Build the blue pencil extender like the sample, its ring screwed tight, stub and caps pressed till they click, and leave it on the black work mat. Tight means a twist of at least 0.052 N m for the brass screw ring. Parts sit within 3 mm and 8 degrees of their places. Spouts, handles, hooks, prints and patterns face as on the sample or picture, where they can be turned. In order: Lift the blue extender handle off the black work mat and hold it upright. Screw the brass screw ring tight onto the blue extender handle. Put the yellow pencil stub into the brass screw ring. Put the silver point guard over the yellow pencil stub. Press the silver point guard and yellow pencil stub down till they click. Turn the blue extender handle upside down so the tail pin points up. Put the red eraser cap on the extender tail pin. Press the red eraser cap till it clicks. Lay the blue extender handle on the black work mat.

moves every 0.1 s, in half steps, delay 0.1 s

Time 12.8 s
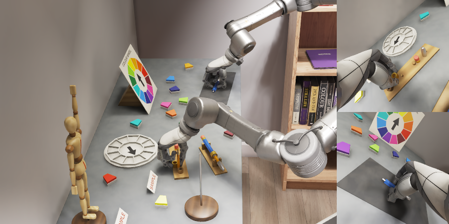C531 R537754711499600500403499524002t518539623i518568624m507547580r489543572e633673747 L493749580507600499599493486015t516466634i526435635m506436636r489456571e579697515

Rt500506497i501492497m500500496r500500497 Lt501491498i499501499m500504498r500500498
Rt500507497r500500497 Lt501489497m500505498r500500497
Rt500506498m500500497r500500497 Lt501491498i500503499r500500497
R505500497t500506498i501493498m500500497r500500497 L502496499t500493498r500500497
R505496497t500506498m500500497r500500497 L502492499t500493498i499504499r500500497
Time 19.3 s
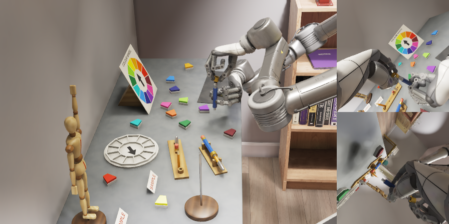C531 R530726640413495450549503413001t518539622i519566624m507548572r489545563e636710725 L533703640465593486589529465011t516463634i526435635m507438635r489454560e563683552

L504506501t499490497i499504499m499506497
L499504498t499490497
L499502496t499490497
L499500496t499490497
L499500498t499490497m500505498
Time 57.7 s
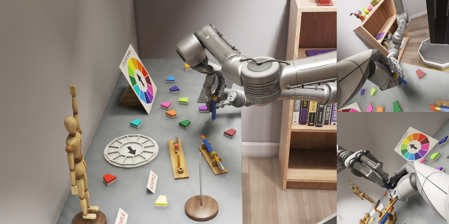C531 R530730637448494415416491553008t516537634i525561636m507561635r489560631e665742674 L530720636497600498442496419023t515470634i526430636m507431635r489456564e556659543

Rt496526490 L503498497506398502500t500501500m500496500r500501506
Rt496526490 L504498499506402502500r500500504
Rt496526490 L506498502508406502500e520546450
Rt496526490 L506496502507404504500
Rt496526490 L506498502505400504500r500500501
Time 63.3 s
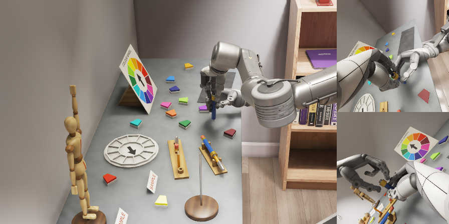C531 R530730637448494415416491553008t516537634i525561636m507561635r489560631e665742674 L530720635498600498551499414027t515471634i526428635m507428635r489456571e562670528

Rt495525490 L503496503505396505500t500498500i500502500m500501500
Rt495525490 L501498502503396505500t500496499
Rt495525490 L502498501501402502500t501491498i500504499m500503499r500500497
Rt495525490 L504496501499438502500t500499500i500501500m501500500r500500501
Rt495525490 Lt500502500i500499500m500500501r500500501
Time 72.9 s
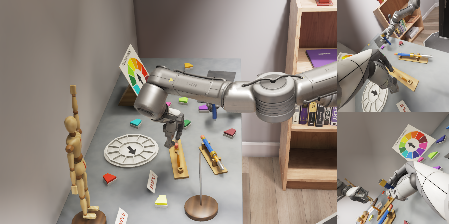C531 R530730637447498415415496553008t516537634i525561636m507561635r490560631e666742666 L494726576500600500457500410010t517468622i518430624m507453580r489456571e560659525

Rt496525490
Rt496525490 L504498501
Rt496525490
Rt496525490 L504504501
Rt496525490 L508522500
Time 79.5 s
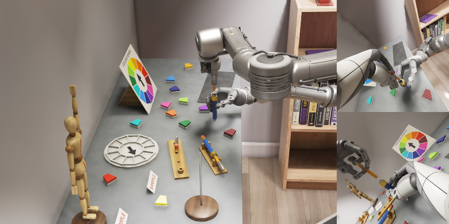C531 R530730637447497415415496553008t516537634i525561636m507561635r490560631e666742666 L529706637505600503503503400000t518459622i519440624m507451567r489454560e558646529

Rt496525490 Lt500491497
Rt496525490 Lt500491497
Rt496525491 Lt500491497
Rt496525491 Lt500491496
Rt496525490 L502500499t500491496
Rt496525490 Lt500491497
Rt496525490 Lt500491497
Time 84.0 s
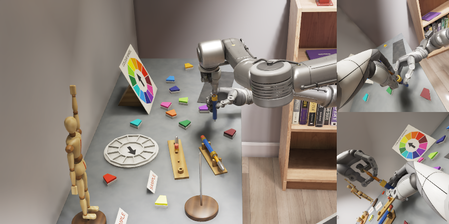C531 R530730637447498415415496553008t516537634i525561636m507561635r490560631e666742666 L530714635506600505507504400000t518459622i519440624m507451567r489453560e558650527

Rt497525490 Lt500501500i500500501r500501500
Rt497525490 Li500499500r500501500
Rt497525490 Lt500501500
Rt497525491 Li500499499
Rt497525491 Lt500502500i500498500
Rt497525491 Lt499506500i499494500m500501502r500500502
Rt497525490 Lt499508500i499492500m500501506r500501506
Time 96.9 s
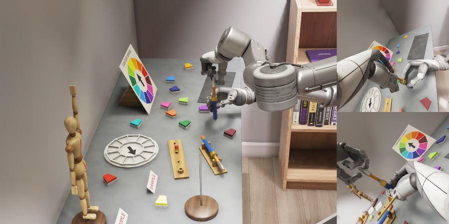C531 R530730637447497415415496553008t516537634i523561636m507561635r490560631e666742667 L530705635497600506552507415010t517468622i518432624m507453572r489454564e560650523

Rt502526490 L504492499m499500506r500501505
Rt502526490i498484493 L504474499r500501503
Rt502526490m499494497 L505454497e498468499
Rt502526490 L505446497m500500501r500500501e496458499
Rt502526490 L505452497r500500501e502464501
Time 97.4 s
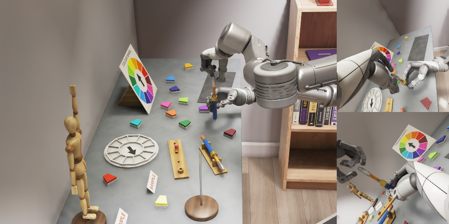C531 R530730637447497415415496553008t516537634i524561636m506561635r490560631e666742667 L531699634496600506552507415012t516469622i518429624m506453579r489457570e560645522

Rt502526490 L504472499e499482498
Rt502526490r499498499 Le499498502
Rt502526490
Rt502526490
Rt502526490
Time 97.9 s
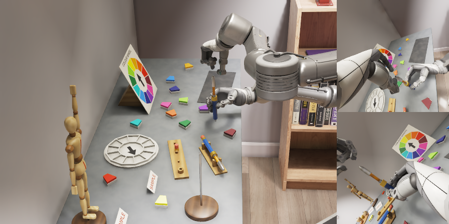C531 R530730637447498415415496553008t516537634i524561636m506561635r489560631e666743666 L531695634497600506552507415012t516469622i518429624m507453580r489457571e560642522

Rt502526490
Rt502526490 Lt500499500i500499500m500500501
Rt502526490 Lt502489501i500491503m500500509r500501503
Rt502526490 Lt506462500i499458505m498481541r499498524
Rt502526490 Lt510444491i505434494m497430553r496463555
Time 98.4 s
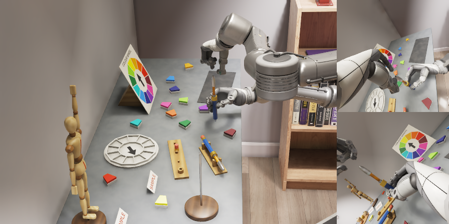C531 R530730637447497415415496553008t516537634i524561636m506561635r489560631e666743666 L531694634497600506552507415008t517462623i518423627m507454587r489458574e560642522

Rt502526490 L502498501t511442478i507434478m498393524r492406542
Rt501526490 Lt508463479i510460476m500404486r493397508
Rt501526490 Li507483486r496432481
Rt501526490 Lt502493492i504494494r499476484
Rt501526490 Lt501497496m501497496r500492493
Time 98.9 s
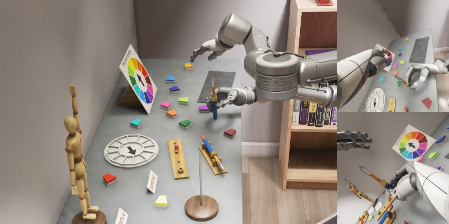C531 R530730637447497415415496553008t516537634i524561636m506561635r489560631e666743666 L531694634497600506552507415041t530398604i528345606m504336613r481351612e560642522

R502500501t501526490 L502502501501494502500r500495495
R502510501499500502500t501526490 L499508504509480507500i500501500m500499499r500496496
R502520501499500504500t501526490 L494522507514464510500i500501500
R502526501499500504500t501526490 L486544513517452515500i501497496
R502526501499500504500t501526490 L478560519516450519500i501495494
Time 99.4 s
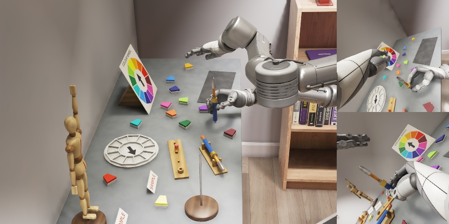C531 R530733637447496415415494553008t516537634i524561636m506561635r489560631e666743671 L529698635490599511567515427037t530396601i528350611m505334610r481344605e560654523

R502526501t501526490 L476570520516452519500e506604545
R501522502501500502500t500526490 L476572520512454518500
R504514501501500502500t500526490 L478570521509458519500
R504506501t500526490 L480568519507458521500i500501500
Rt500526490 L485566517507458521500
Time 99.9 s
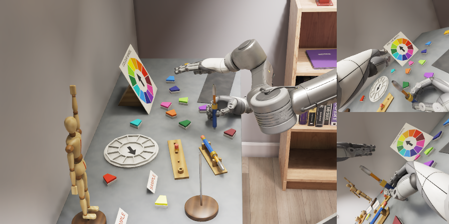C531 R530739637447495415415492553008t516537634i524561636m506561635r489560631e665742678 L521716640469594514587534463039t530396601i528348608m504334610r481344605e563680537

Rt500526490 L490556514505460520500i501497495e521564568
R502500499t500526490 L495538509502468517500
Rt500526490 L501520504501478513500
Rt500526490 Li500496495
Rt500526490 L502502499
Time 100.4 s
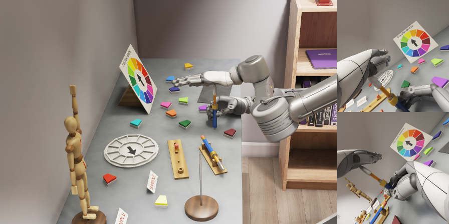C531 R530739637448495415415492553008t516537634i524561636m506561635r489560631e665741679 L518726642453588505588547490038t530396601i529348609m504334610r481344605e567691548

Rt500526490 Li500501500
Rt499526490 Li500497496
Rt499526490r501499500
Rt499526490 L502498501
Rt499526490 L502500501
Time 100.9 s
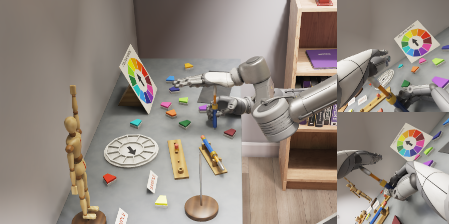C531 R530739637448495415415492553008t516537634i524561636m506561635r489560631e665741679 L518727642453588505588547490038t530396601i528348609m504334610r481344605e567691548

Rt499526490r500498499 L502504501
Rt499526490 L504508499
Rt499526490 L502508499i500501500
Rt499526490 L502508499i501497496
Rt499526490r500499500 L502508501
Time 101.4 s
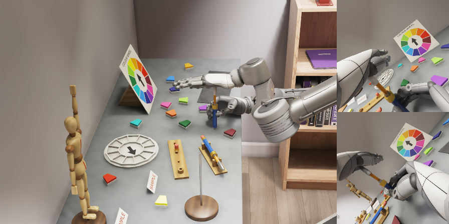C531 R530739637448495415415492553008t516537634i524561636m506561635r489560631e665741679 L518729642453588505588547490037t530396601i528350611m504334610r481344605e567692548

Rt499526490 L502508501
Rt499526490 L501510498
Rt499526490r500498499 L501512498
Rt499526490 L501514498
Rt498526490 L501516498
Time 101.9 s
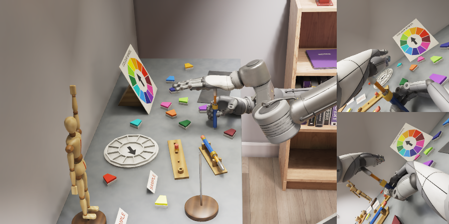C531 R531739637447495415415492553008t516537634i524561636m506561635r489560631e665741679 L519730643453588505588547490038t530396601i529348609m504334610r481344605e568693549

Rt498526490m500494498 L501518498
Rt498526490 L501522498
Rt498525490 L499524498
Rt498525490 L499528496e504508499
Rt498525490m500494497 L499532496
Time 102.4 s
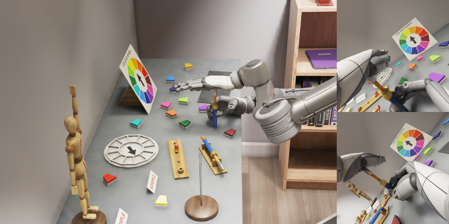C531 R531739637447495415415492553008t516537634i524562636m506561636r489560631e665741679 L519731643455589504588545489038t530396601i529348609m504334610r481344605e568693549

Rt498525490 L497534495
Rt498525490
Rt498525490
Rt498525490 Li500497496
Rt498525490
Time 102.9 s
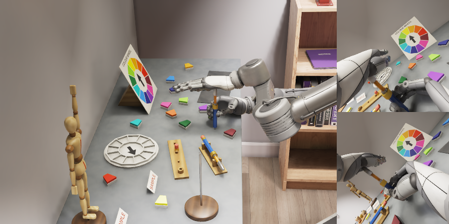C531 R531739637448495415415492553008t516538634i524562636m507561636r489561631e665741679 L519731643456590504589544489038t530396601i529348609m504334610r481344605e567692549

Rt498525490 L497526497
Rt498525490 L497506497
Rt498525490 L497478495
Rt497525490 L497438495e487478494
Rt497525490 L501404498e478458498
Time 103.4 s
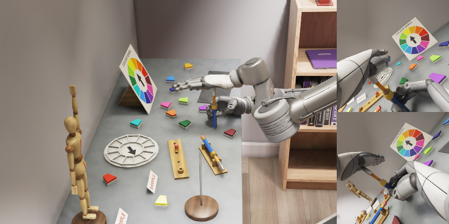C531 R530739637448495415415493553008t516537634i524562636m507561635r489560631e665742678 L518726642455589504588546489038t530396601i528348609m504334610r481344605e566690548

Rt497525490 L504392499e477452502
Rt497525490 L504402499e481456503
Rt497525490 L502428501e486466505
Rt497525490 L502456501
Rt497525490 L502478501
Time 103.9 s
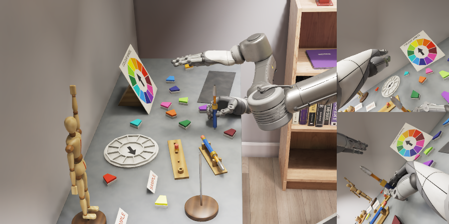C531 R530739637448495415415493553008t516537634i524562636m507561635r489560631e665741678 L518704642453588505588547490038t530396601i528348609m504334610r481344605e562680549

Rt497525490
Rt497525490
Rt497525490
Rt497525490
Rt497525490
Rt497525490 Lt500500501i500497497
Rt497525490 Lt496514514i497504504m500514512r500504504
Rt497525490 Lt489547532i492519516m499557526r501533521
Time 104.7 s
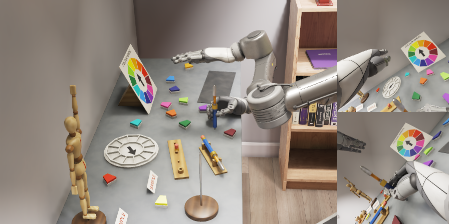C531 R530739637448495415415493553008t516537634i524562636m507561635r489560631e665741678 L518703642453588505588547490040t530396602i528347607m504335611r481344605e562680549

Rt497525490 Lt484583533i490529521m500602502r505586516
Rt497525490 Lt483593518i491531519m502597458r508603472
Rt497525490 L502498499i496522511r507570443
Rt497525490 Lt495537495
Rt497525490 Li500505502m501503492
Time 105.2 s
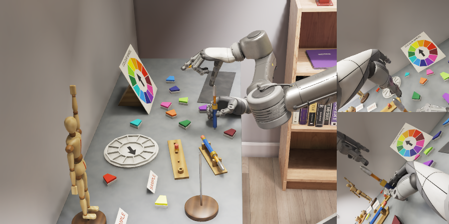C531 R530739637448495415415493553008t516537634i524562636m507561635r489560631e665741678 L519703642453588505588547490066t510500636i517385633m506453588r489456580e562680549

Rt496525490i498484494 Lm501500494
Rt496525490r500499500 L499500498501498498500t500501500i500503501
Rt496525490 L494504490498496491500t501496500i500506501m500499497
R500496500t496525490r500498500 L489508480498496485500t501492500i499509501
R502490501t496525490 L484516469498494483500t502490500i500509500
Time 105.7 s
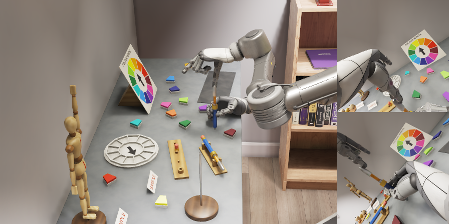C531 R530739637448495415415493553008t516537634i524562636m507561635r489561631e665741678 L518704641457590504590543491068t509507634i517393636m507453581r490456571e562680549

R502482501t496525490 L478520459500494485500t501494499i500509500
R502478499499500502500t496525490r500497499 L477522456499496487500t501495499i500510498e501498465
R502474499t496525490i498483493 L477526454499496489500t501494499i500510494e502496463
R501470498t496525490r499497499 L477530456498496491500t502494496i500510491
R500470500505502504500t496525490 L477528456500496492500t502492493i500509491
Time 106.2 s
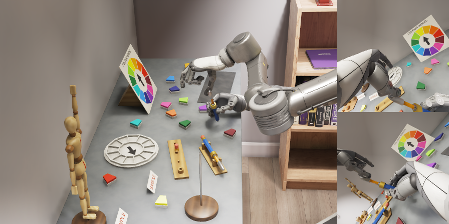C531 R530734637448495415415492553007t517538634i525562636m507561635r489557630e666742674 L511711629470595501595530495043t512491633i516412629m507453580r490456571e562680539

R503464503522508512500t496523491m499493497 L479524457500498492500t502491490i500509494
R505452505540514521500t496523491r500498499 L479524457500498492500t502491492i501510497
R505444514557518526500t496523491 L478524459500496492500t502491495i501510499
R504438522571520530500t496523491 L478524459500496492500t502492499i501505500
R504442532576522531500t495523491 L478524459498498491500i501504500e505496474
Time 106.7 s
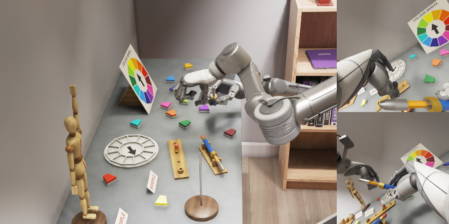C531 R530722640436519425427454551007t517539634i525562636m506561635r488557630e666742666 L505719617478598501598522498021t515476622i517426623m507453580r490456571e565681531

R503448540577522529500t495523491 L478524459498498491500t500496500i500502500e504494476
R504456547577520527500t495523491 L478524461500496492500t501496500i500502500e504496478
R505462551579518524500t495523491 L480526461501496490500t500499500i499500500
R503470557580518520500t495523491 L480526461501496490500t500498499i500504499m500500499r500500499
R503476559580518518500t495523491 L480528461499496487500t500498500i500501500m499500500r499500500
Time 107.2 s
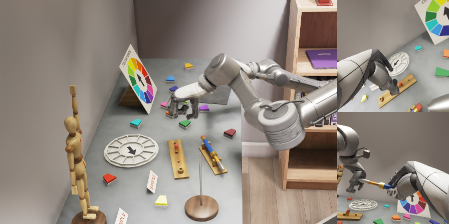C531 R530712655418544464449414511007t517539634i525562636m506561635r488557630e665742675 L499726606488599500599512501015t516472622i518429623m507453580r490456571e566681524

R503486559581516516500t495523491 L481532462500494485500t500498500i500502500m500500499
R502492561583516514500t495523491 L482530466500494485500i500498500m500500501
R500498560582516510500t495523491 L489520480501496488500i500499500
R499502558583516508500t495523491 L496510493500498492500
R500508554584514504500t495523491
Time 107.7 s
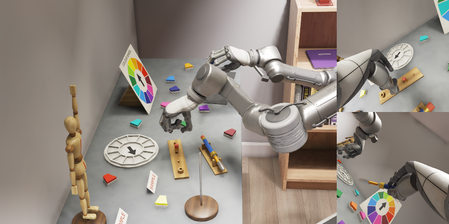C531 R529711673411543513457424451007t517539634i525562636m506561635r488557630e664739693 L495733599500600500600500505013t516470622i518429623m507453580r489456571e567681523

R500512546572512501500t494523491
R501506525541506501500t494522491i497483492
Rt494522491
Rt494522491
R502498499t494523491i496483493
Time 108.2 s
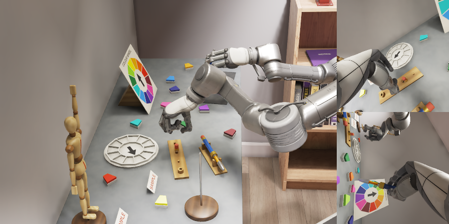C531 R529712680411534531454444431006t517538634i526561636m506561635r488557630e664736701 L496733600500600500600500505013t516470622i518429623m507453580r489456571e567681523

R503502505509502498500t494523491 L501504502
R501512519542506497500t494522491 L502522507
R500522529571510497500t494522491 L501542511
R499528527583512494500t494522491 L499554512e504522522
R499528518577510490500t494522492 L500556508
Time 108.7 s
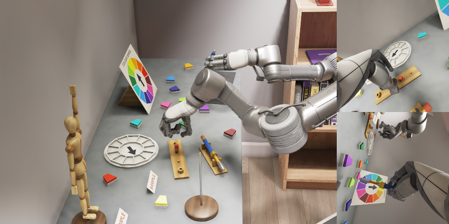C531 R529716685415519549448480417006t517539634i524562636m506561635r489556630e663732708 L495741602500600500600500505013t516470622i518429623m507453580r489456571e567685526

R501522511558506491500t493522492 L501548502
R503514503537504494500t493522492 L504536499
R502506501518502497500t493522491 L502522499
Rt493522491 L502512499
Rt493522491 L502504501
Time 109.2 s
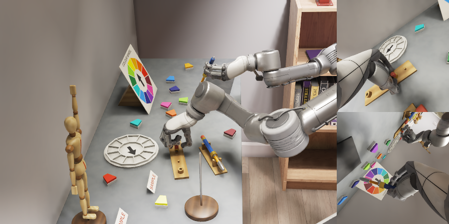C531 R528719687417506556445509417006t517539634i524562636m506561635r489556630e661729714 L495750602500600500600500505013t516470622i518429623m507453580r489456571e569689528

Rt493522491r500499499 L502500501
Rt493522492
Rt492522492
Rt492522492
Rt492522491
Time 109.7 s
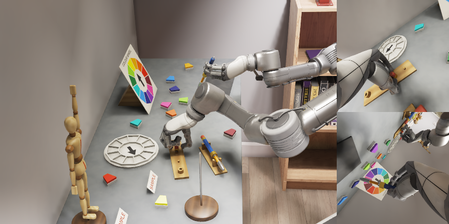C531 R528719687417506556445509417007t517539634i524562636m506560635r488556630e661729714 L495751602500600500600500505013t516470622i518429623m507453580r489456571e569689528

Rt492522491 Lt500498500i500502500
Rt492522491 Lt501495500i501505500
Rt492522491
Rt492522492 Lt501495500i500505500
Rt492522492 Lt501496500i500505500
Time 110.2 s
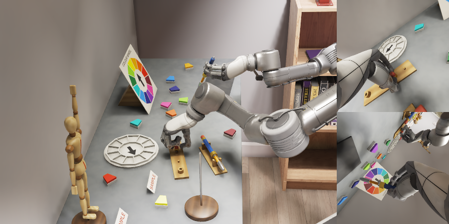C531 R528719687417506556445508417006t517539634i524562636m506560635r488556630e661729714 L495751602500600500600500505006t517465622i519433624m507453580r489456571e569689528

Rt492522492 Lt501496500i500505500
Rt492522491i498482492 Lt501496500i501505500
Rt492522491 Lt500498500i500502499m500500499
Rt492522491 Lt500496498i501504497m500500497r501500497
Rt492522491i496483493 Lt500496498m500500496
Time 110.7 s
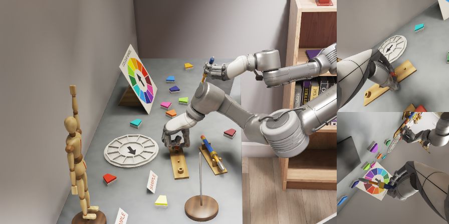C531 R528719687417506556445508417006t517538634i526561635m506560635r488556630e661729714 L495751602500600500600500505002t518462622i519436624m507453579r489456571e569689528

Rt492522491 Lt501494498i501506498r500500497
Rt492522491 L502494499t500495499m500500497r500500497
Rt492522492 L502490499m500500497r500500497
Rt492522492i498482493 L502484499m500500497r500500497
Rt492522492 L502480501m500500497r500499497
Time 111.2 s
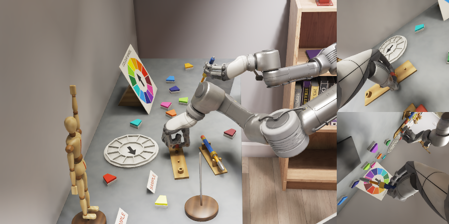C531 R528719687417506556445508417007t517538634i524562636m506560635r488556630e661729714 L495750602500600500600500505001t518462622i519437624m507453574r489456566e569689528

Rt492522492 L502474501
Rt493522492 L502470499t501494498m500499497r500499498
Rt493523492 L502468499
Rt493523491m500495498 L502472499e489482501
Rt493523491 L502484501
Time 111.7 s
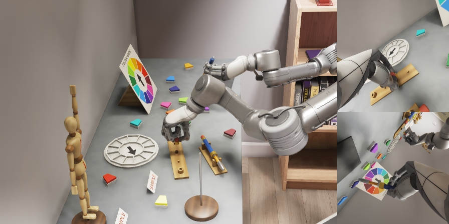C531 R528719687417506556445508417006t516538634i526561636m506560635r488556630e661729714 L495742602500600500600500505002t518462622i519437624m507452570r489455562e568685526

Rt493523491
Rt493522491
Rt493522491
Rt493522491
Rt493522491
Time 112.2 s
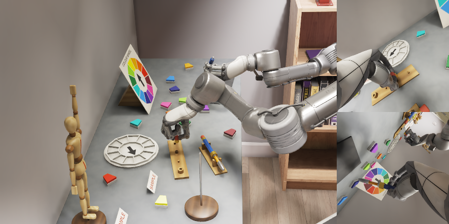C531 R528719687417506556445508417006t517538634i526561636m506560635r488557630e660729714 L495742602500600500600500505002t518462622i519437624m507452570r489455562e567685526

Rt493522491 L504490501500504500500
Rt493522491 L506470510500520500500
Rt493522492 L511448522500536500500
Rt493522492i496482492 L517434544500546500500
Rt493522492 L524430563500548500500
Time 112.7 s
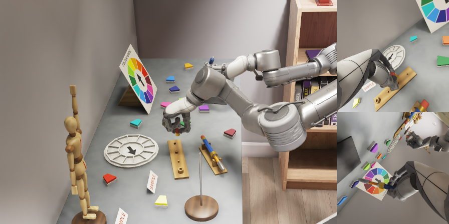C531 R528719687417506556445509417007t517538634i526561636m506560635r488557630e660729714 L497733607500600500598500482002t518462622i519437624m507452570r489455562e566679524

Rt493522491 L529434574500544500500
Rt493523492r501498499 L530440581501540498500e476458535
Rt493523492e498504491 L531444583501538498500
Rt493522492 L531448583500534500500
Rt493523491r500499500 L533450586502534501500
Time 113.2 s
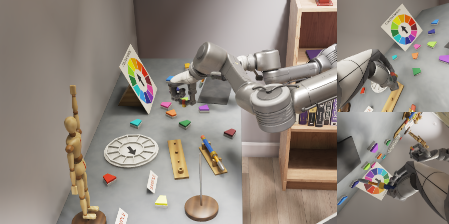C531 R528719687417506556445509417007t516538634i526561636m506560635r489557630e661729713 L504717629500600499585500448002t518462622i519437624m507452570r489455562e560669533

Rt493523491 L534452586502532499500
Rt493522491r500498499 L534454588501532498500
Rt493522491r500497499 L532458588500532500500
Rt493522491 L532460588500534500500
Rt493522491r500498499 L534460588500534500500e493470571
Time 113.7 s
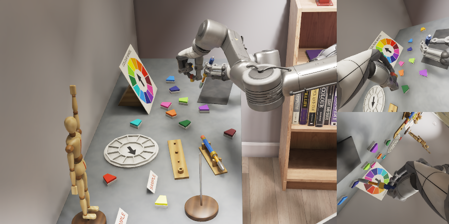C531 R528719687417506556445508417007t516538634i526561636m506560635r489556630e661729713 L513706653500600499565499424001t518462622i519437624m507452570r489455562e556662549

Rt493522492r500498499 L534462588502534501500e494464573
Rt493522492 L534466588502536501500e500472577
Rt493522492 L534468588502540501500e504476582
Rt493523491 L536472589500546500500
Rt493523492 L534478588500556500500
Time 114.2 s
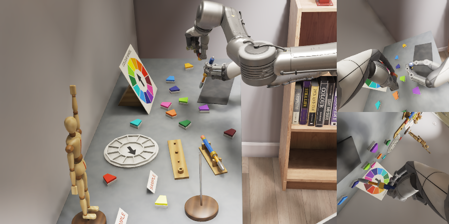C531 R528719687417506556445508417007t516537634i526561636m506560635r489556630e661729713 L521698677500600499533499406001t518462622i519437624m507452570r489455562e557653570

Rt493523492 L529488576502558501500
Rt493523492 L519496545504536501500
Rt493523491r500497499 L509500513
R502496494t493523491 L503500497
Rt493523491 L502498494501500502500
